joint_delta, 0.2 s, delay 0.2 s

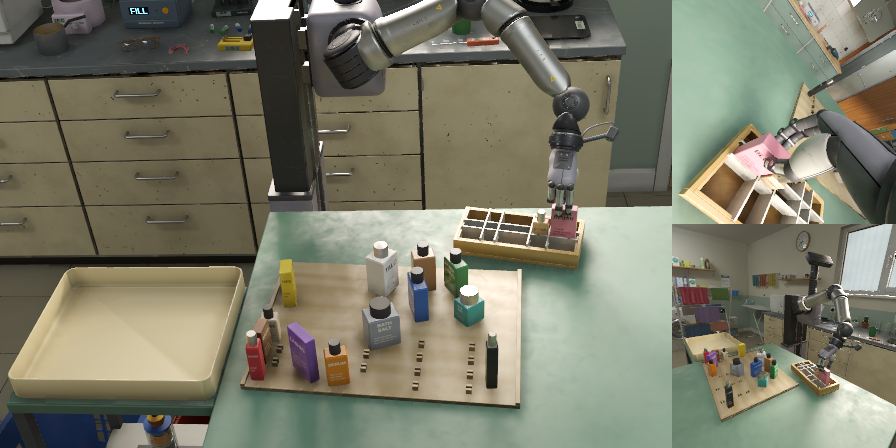R joints 119 -8 -39 84 -1 -42 89, 494 -410 108, -1 -1 -100, -24 -97 1, 16, tips 13 25 105, 20 53 105, 5 54 105, -8 35 51. Torso joints 815. Base. Camera 268 -1876 1102, -13 81 -57, 99 10 -8

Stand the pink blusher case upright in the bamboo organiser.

R469503503492505517514485t500505499i499498500m500498500r500500500 B500500500
